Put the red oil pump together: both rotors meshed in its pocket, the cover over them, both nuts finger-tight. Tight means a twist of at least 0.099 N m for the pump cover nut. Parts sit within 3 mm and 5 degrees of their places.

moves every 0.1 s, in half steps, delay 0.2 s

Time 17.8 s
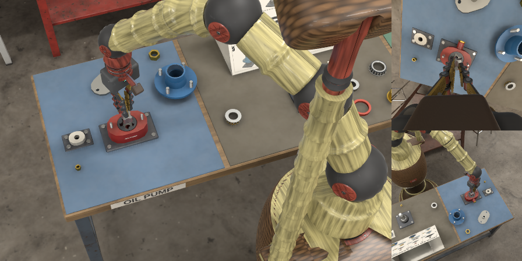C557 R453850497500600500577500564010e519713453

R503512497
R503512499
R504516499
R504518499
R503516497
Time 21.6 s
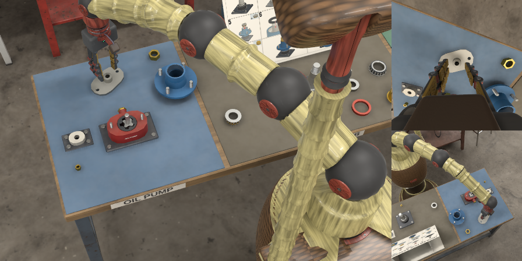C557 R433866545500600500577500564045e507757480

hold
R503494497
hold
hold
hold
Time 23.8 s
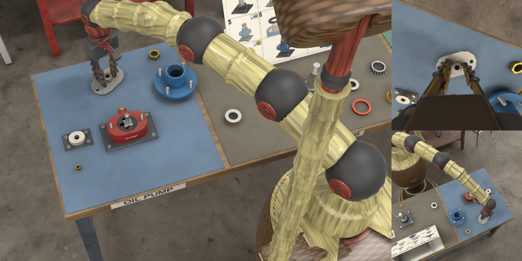C557 R433873545500600500577500564027e506761480

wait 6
R503494497
hold
hold
R506468496500506500500
R508440490500512500500
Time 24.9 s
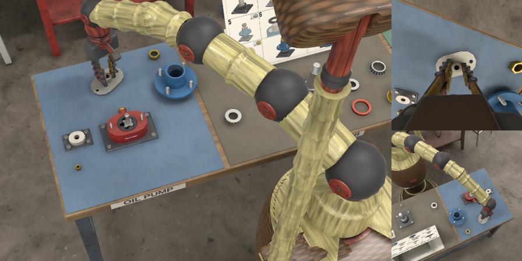C557 R433873544500600500577500564026e506761480

R513412473502520501500
R522408451500526500500
R532416428500530500500
R536432415498530499500
R542452404498530499500
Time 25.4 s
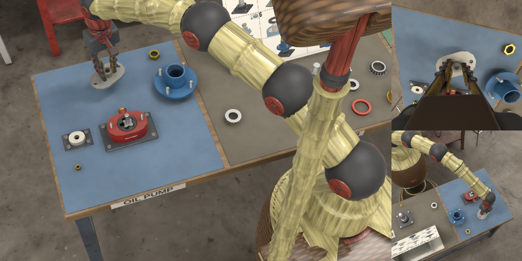C557 R437856536499600501587500549026e510740473

R541460402498530499500
R544468399499532497500
R544472399497532497500
R543476400496530499500
R538482409498526499500
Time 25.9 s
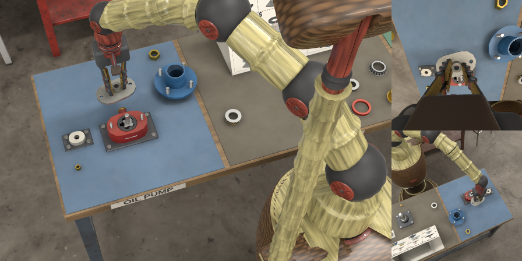C557 R447847511500600501597500524026e518718459

R527496435498518499500
R516512463498510499500
R509518486
R503514497
hold
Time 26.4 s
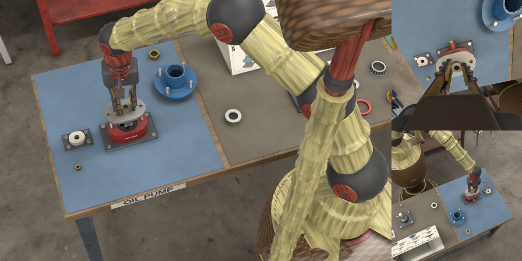C557 R453848497500600500600500510026e520712452

hold
hold
Re484504510
R503496499
hold
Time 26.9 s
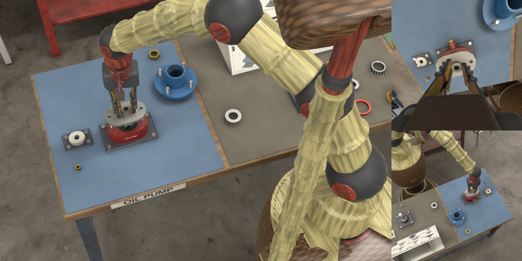C557 R453849497500600500599500510026e520712452

R504498499
R504502499500502500500
R504508501
R502516501
R502518501
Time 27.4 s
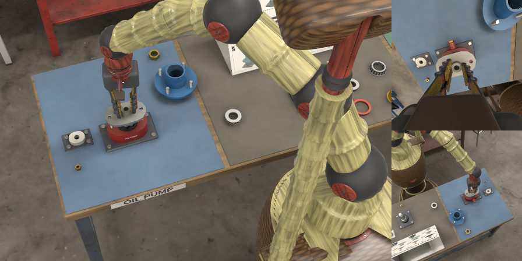C557 R453850497500600500600500509026e519713453

R503522499
R504524499
R504526499
R503526499
R501522498
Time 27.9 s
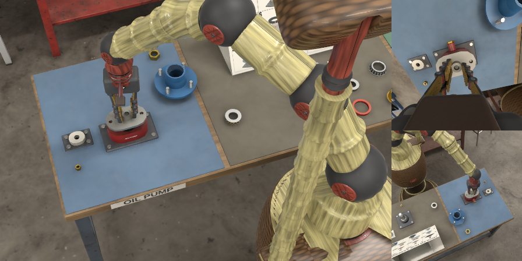C557 R453857497500600500600500509026e517716455

R501516496
R503506497
hold
hold
R503502499500500500510
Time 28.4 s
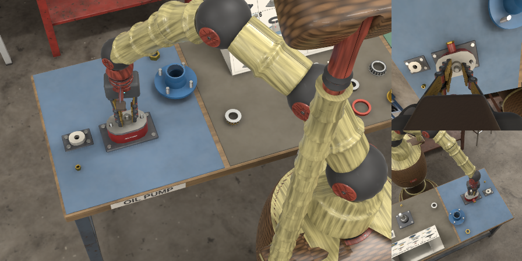C557 R453861497500600500600500509026e516719455

R503502499500500500508
hold
hold
hold
R505496497
hold
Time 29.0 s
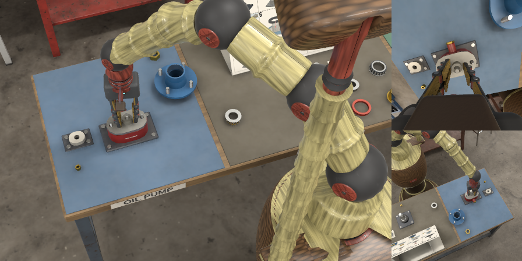C557 R452861497500600500600500509035e515719455

hold
hold
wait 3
R503468499
R507442498500498500496
R534426500499488502500
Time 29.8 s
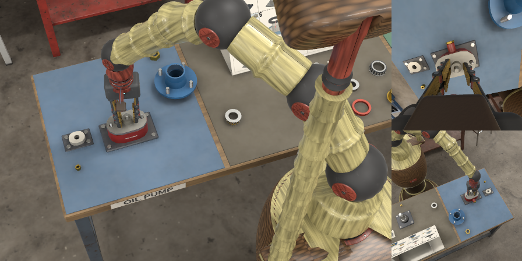C557 R453861497500600500600500509034e516718455

R571436502500478500500
R599454505500472500500
R612472505501468498500
R616488504499468497500
R614494506501468498500
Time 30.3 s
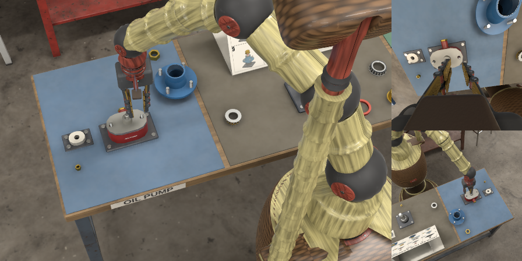C557 R467848498499600500597501524030e530705452

R616498504501468498500
R617498502501468498500
R619496503501468498500
R618496505501468498500
R618496505501468498500
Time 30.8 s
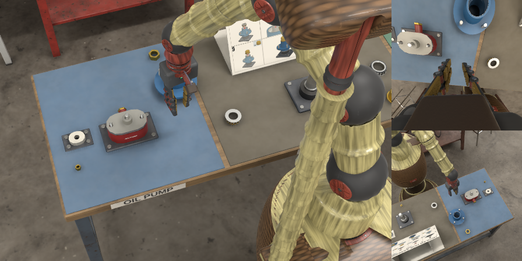C557 R499847499499600500585501553030e545697451

R616496504501468498500
R619498503501468498500
R618498505501468498500
R618496505501468498500
R618496505501468498500
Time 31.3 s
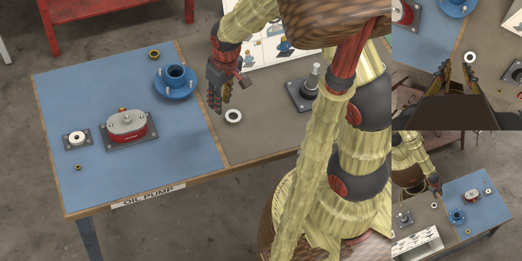C557 R528847500499600500566501575030e561692451

R618498505501468496500
R618498505501468496500
R618496505501468498500
R618496505501470498500
R618500505501470496500
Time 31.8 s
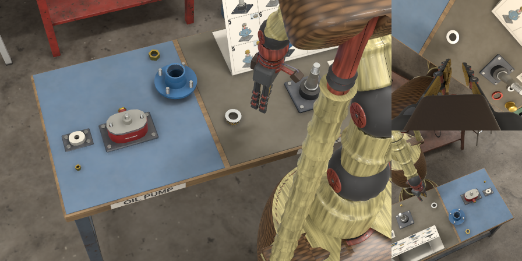C557 R555847502499600500545501589030e575689450

R618504505501468496500
R614516504501468496500
R608532504501468498500
R592558503501468496500
R573576503501470496500
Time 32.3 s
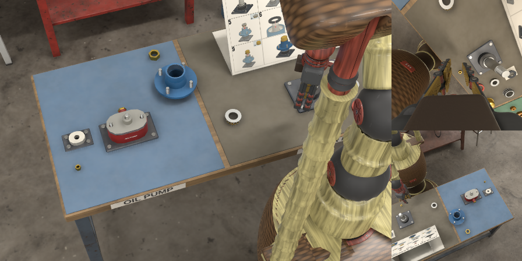C557 R583849503499600500519500598030e587690453

R544578502501474496500
R521564501501480498500
R507544498501488498500
R501530496501494498500
R501516498
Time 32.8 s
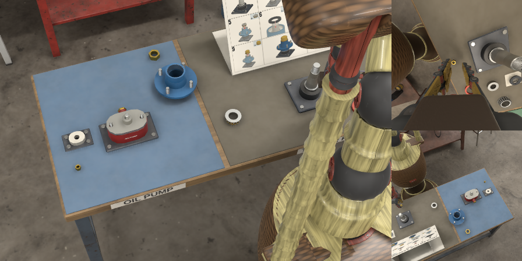C557 R597867504499600499497501600030e593701467

R499510497
hold
hold
hold
hold
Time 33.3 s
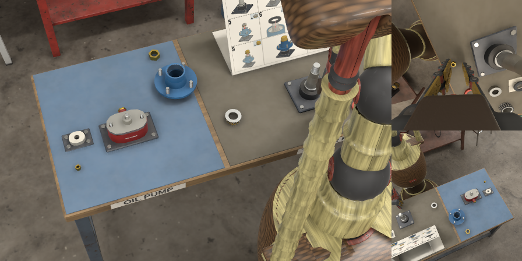C557 R597870504500600500495500600030e593703470

hold
hold
R496498499
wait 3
R502506486500490500500
R505514478501482498500
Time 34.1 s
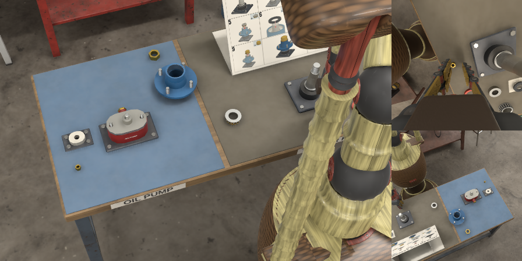C557 R596871504500600500495500600030e593703470

R504518480
R501516492
R501512498
R499506497
R501500498
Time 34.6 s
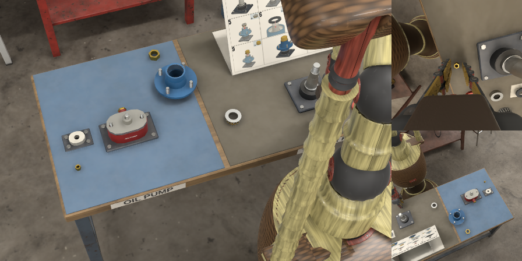C557 R597875501500600500487500599030e594706472

hold
hold
R499498497500498500476
hold
hold
Re505496518
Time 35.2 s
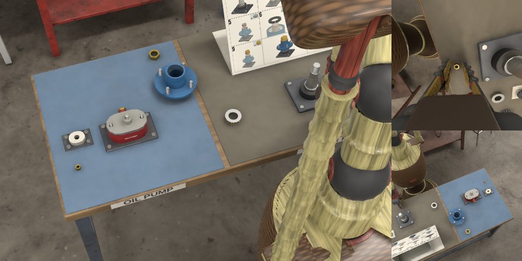C557 R597876501500600500487500599030e594707472

Re505496518
hold
hold
hold
hold
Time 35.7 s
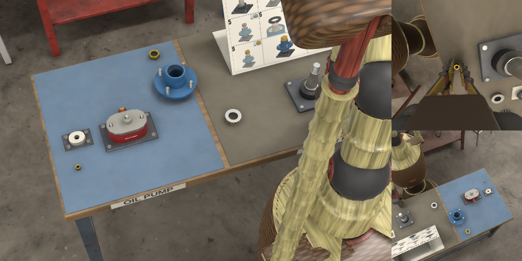C557 R597875501500600500487500599013e594706474

hold
R494470498500494500500
R486442498500486500500
R458424499502476501500
R428430495499470502500
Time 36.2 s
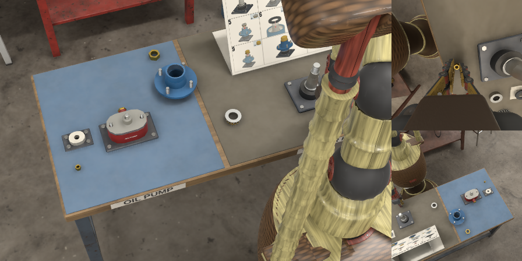C557 R596870502500600500482500598013e593702470

R402444497500466500500
R389464499497464501500
R382478499499464502500
R382486499499464504500
R384488496499464504500
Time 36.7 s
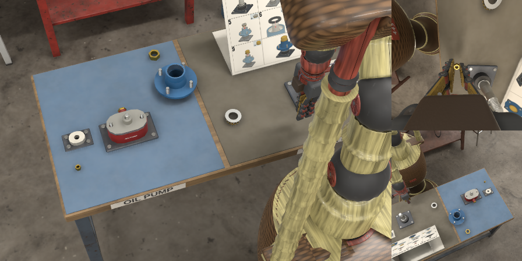C557 R572859501501600500455500589013e579694460

R384490496499464504500
R383490498499464502500
R383490498499464502500
R383490498499464504500
R383490498499464504500
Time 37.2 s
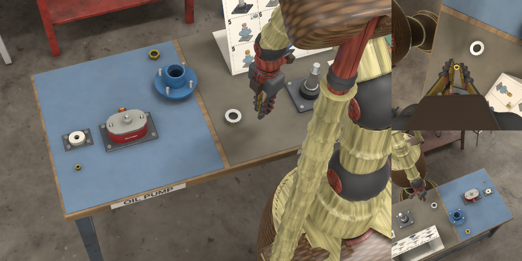C557 R540856501502600500427501569013e563695457

R384490500499464504500
R385490498499464504500
R385490498499466504500
R385490498501466503500
R385490498499464502500
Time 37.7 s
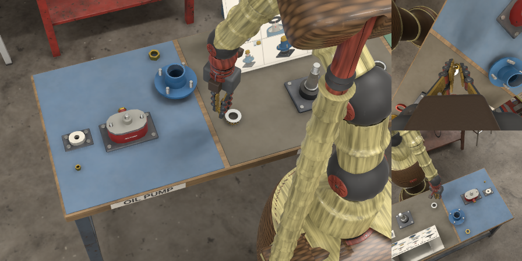C557 R510854501501600500410501544013e549698456

R385490498499464502500
R382490499499464502500
R385490498499464502500
R387492499499464504500
R391494498501466504500
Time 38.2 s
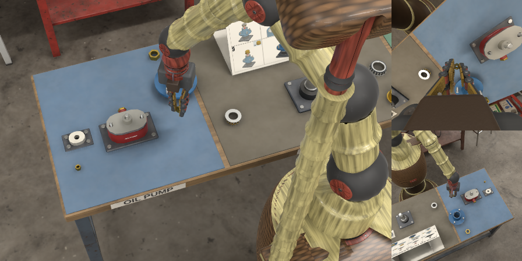C557 R484852500502600500401502517013e534704455

R408500497501472503500
R432504497501478503500
R465512499499488502500
R489516501
R503516499
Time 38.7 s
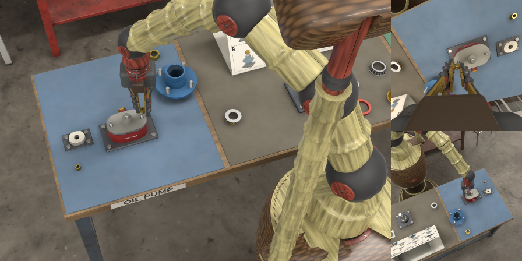C557 R463854500501600500400501494013e523711455

R504510499
hold
R503498499
hold
hold
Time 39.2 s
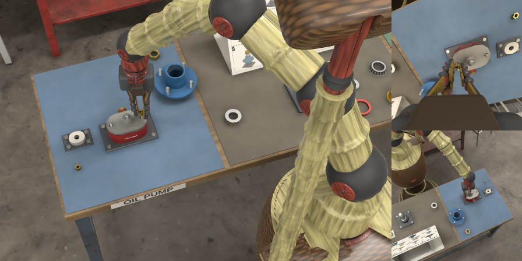C557 R463857500500600500400500494013e522713456

hold
hold
R504496499
R506496500
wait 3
R503498499500494500500
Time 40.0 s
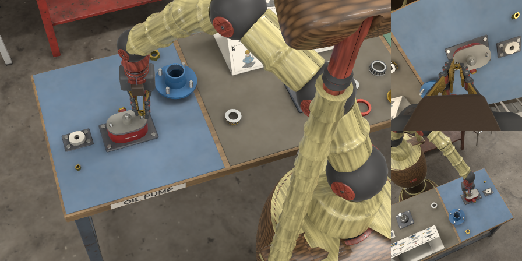C557 R463857500500600500400500494013e522713456

R501502496500486500500
R503506497500474500500
R503510497501462503500
R504510499501456503500
R504508499500458500500
R503504499500470500500
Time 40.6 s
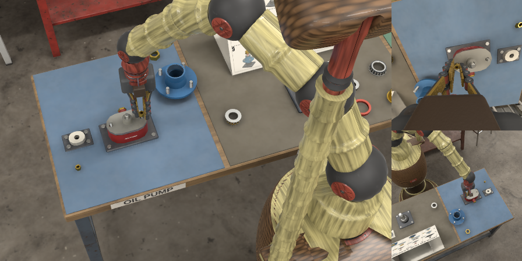C557 R463859500500600500405500470013e522714456

R503504499500490500500
R503504499500540500500
R503504499500590500500
R503504499500620500500
R503504499500628500500
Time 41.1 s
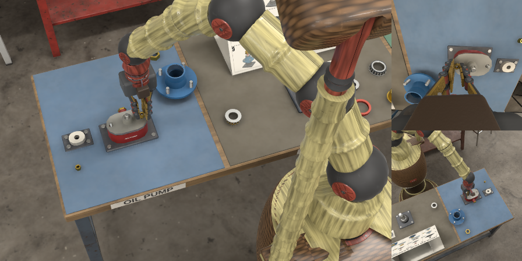C557 R463859500500600500401500485013e521715457

R503504499498630499500
R503504499499630502500
R502504501499630502500
R502504501500630500500
R502504501498630499500
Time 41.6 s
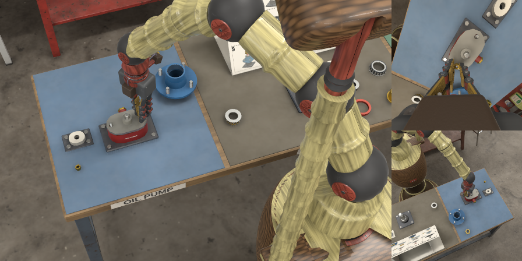C557 R463860500500600501443499582013e521715457

R502502501500630500500
R502502501499630502500
R502502501499630502500
R504502501499630502500
R504502501500628500500
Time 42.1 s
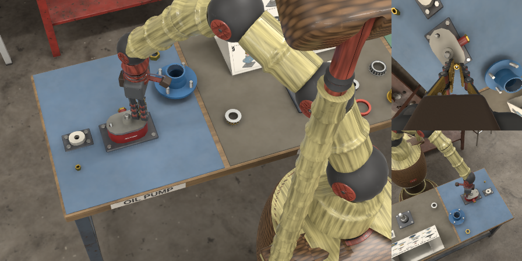C557 R463860501500600500549500587013e521715457

R504502501500628500500
R504502501500630500500
R504502501502630501500
R504502499502630501500
R504502499502630501500
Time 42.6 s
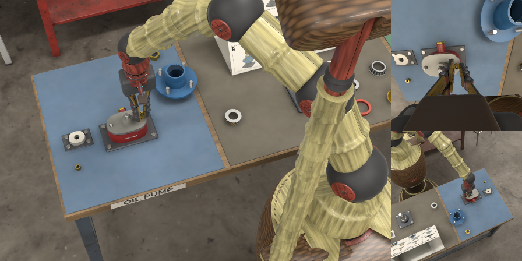C557 R463860501500600499600500506013e521716457

R504502499500630500500
R504502499500630500500
R504502499500630500500
R504502499500630500500
R504502499500620500500
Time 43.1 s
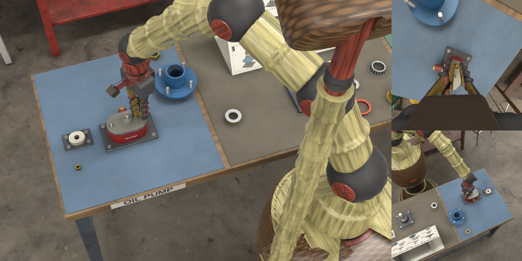C557 R463860501500600500539500408013e521715457

R504502499500580500500
hold
R504502499
hold
hold
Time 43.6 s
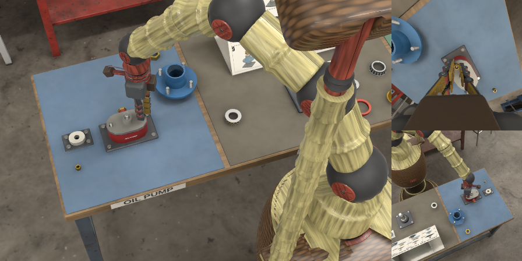C557 R463860500500600500483499401013e522715457

R504502499502500501510
R504502499502500501507e485504508
R504502499500498500500e487506506
R504500499501490498500e487508506
R503494499501454498500
R502484501500412500500
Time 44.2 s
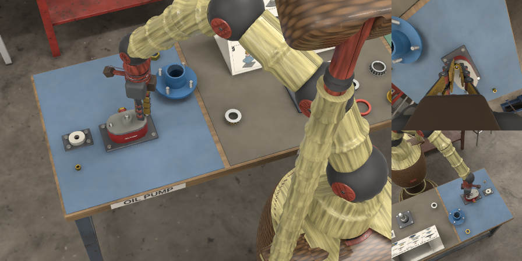C557 R463860500500600500486500401015e521715457

R503476499499386502500
R505478497500378500500
R505486497502378501500
R500492500500378500500
R502496501500376500500
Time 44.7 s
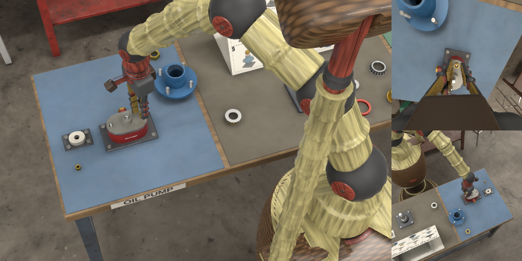C557 R463857500500600500578501437020e522713456

R502498501500376500500
R505498497500376500500
R503496497500376500500
R503494499500376500500
R503496499500378500500
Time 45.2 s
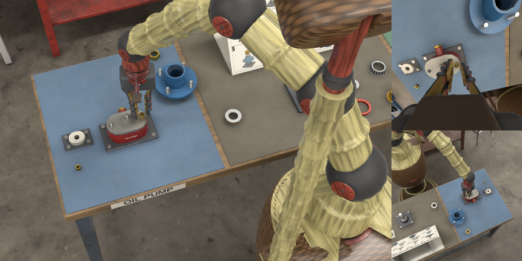C557 R463857501500600500595500530020e522713456

R503496499500378500500
R503498499500376500500
R503496499502376501500
R503496499502376501500
R503496499500376500500
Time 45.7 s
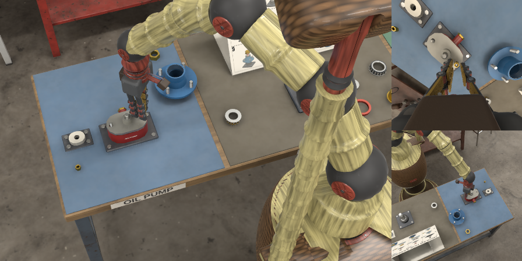C557 R463857501500600500519500598020e522713456

R503496499500378500500
R503496499500378500500
R503496499500376500500
R503502499500376500500
R503508499499376502500
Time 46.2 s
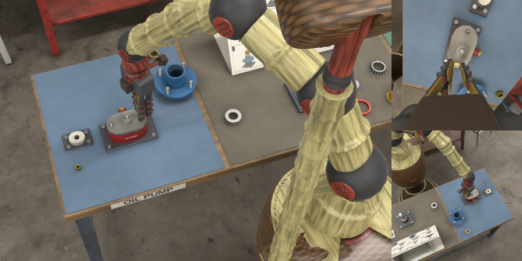C557 R463857501500600500416500553020e522713456

R501510498499378502500
R501508498502384501489
R503504499502420501500
R503500499500470500500
R504496499500538500500
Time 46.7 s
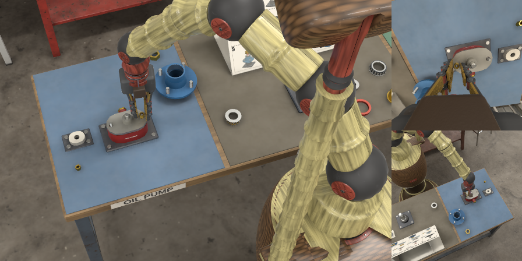C557 R463860501500600500404500470020e521715457

R503496499500592500500
R503496499500620500500
R504496499500628500500
R503496499500628500500
R503496499500626500500
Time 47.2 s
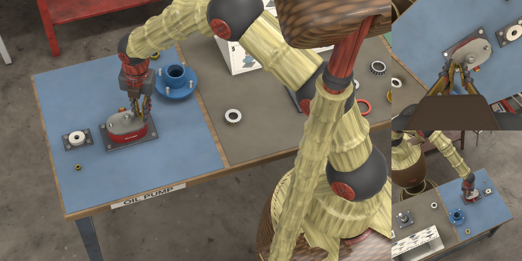C557 R463860501500600500414500550013e521715457

R503496499500626500500
R503496499499626502500
R503496499499626502500
R503496499500626500500
R503496499500626500500
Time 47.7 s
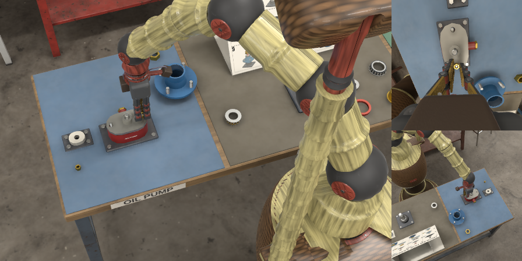C557 R463860501500600500495500600013e522715457

R503496499500626500500
R503496499499626502500
R503496499499628502500
R503496499499628502500
R501496498500626500500
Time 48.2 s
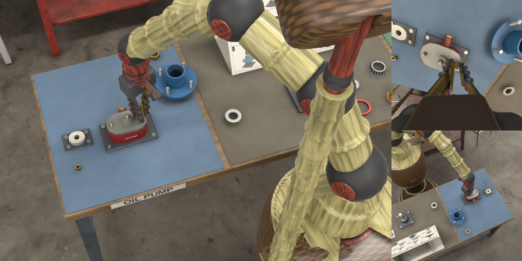C557 R463860501500600500587500549013e521715457

R501496498500626500500
R503496499500626500500
R502496501499626502500
R502496501500626500500
R502496501502626501500
